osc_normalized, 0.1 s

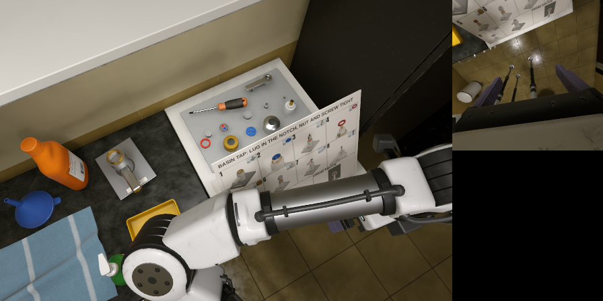R 477 -193 343, 0 0 -100, 0 -100 0, 110. Base. Camera 476 68 871, 36 -13 -92, -35 -94 -1

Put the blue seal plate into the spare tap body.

[0.000, 0.000, 0.000, 0.000, 0.000, 0.000, -1.00, 0.153, -0.092, 0.035]
